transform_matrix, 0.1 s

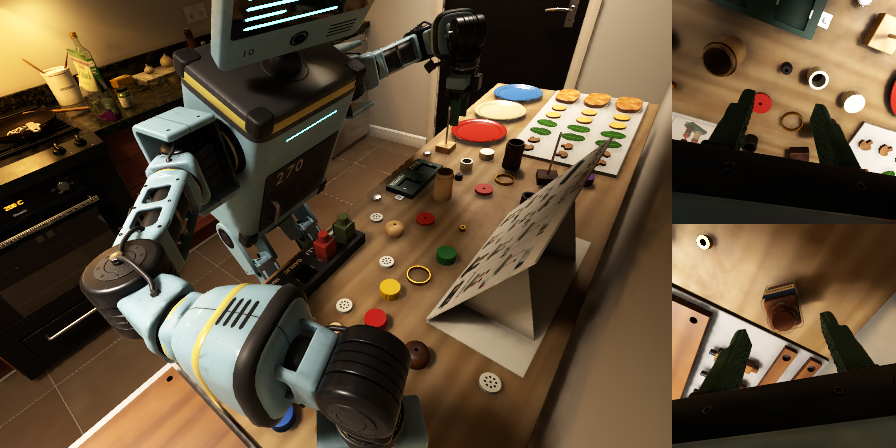R 605 -424 963, 1 0 -100, 75 67 0, 68. L 345 378 1044, 1 1 -100, -9 100 1, 55. Base. Camera 705 -541 1479, -53 56 -64, 78 62 -10
right matrix: -0.666 0.746 0.008 0.605 0.746 0.666 -0.004 -0.424 -0.009 0.003 -1.000 0.963; gripper: 0.068
left matrix: -0.996 -0.087 0.007 0.345 -0.087 0.996 0.009 0.378 -0.008 0.008 -1.000 1.044; gripper: 0.055
base: 0.000 0.000 0.000

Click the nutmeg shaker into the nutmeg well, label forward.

right matrix: -0.666 0.746 0.008 0.602 0.746 0.666 -0.004 -0.426 -0.008 0.003 -1.000 0.958
